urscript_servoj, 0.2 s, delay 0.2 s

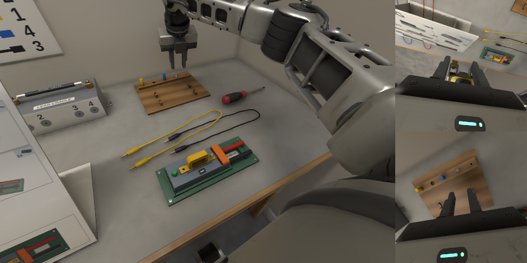R joints 93 31 -85 55 -102 83 -142, 644 -273 100, 28 -6 -96, -25 -97 -1, 29. L joints 153 27 -117 92 -36 98 -125, 354 119 342, 0 0 -100, 0 -100 0, 50. Torso joints 340. Base. Head -30 47. Camera 109 -40 373, 59 -34 -73, -50 -86 0
servoj([1.6169, 0.5365, -1.4834, 0.9533, -1.7784, 1.4488, -2.4709]) # right
rq_move(188) # right
servoj([2.6759, 0.4758, -2.0359, 1.5978, -0.6330, 1.7122, -2.1873]) # left
rq_move(139) # left
set_torso([0.340])
set_base([0.000, 0.000, 0.0000])
set_head([-0.5284, 0.8220])

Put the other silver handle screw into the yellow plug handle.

servoj([1.5654, 0.4118, -1.4553, 0.6291, -1.7743, 1.2310, -2.8603]) # right
servoj([2.6760, 0.4767, -2.0358, 1.5982, -0.6324, 1.7123, -2.1872]) # left
set_base([0.000, 0.000, -0.0001])
set_head([-0.5280, 0.8209])
